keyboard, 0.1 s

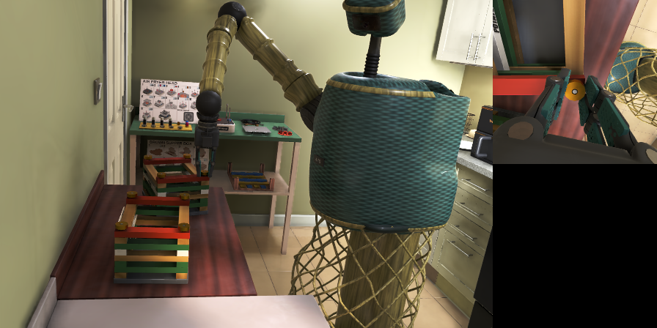R -105 463 1436, 0 100 0, 99 0 12, 25. Base. Camera 626, 2 29 96, 100 -9 0

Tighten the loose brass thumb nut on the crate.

> x25
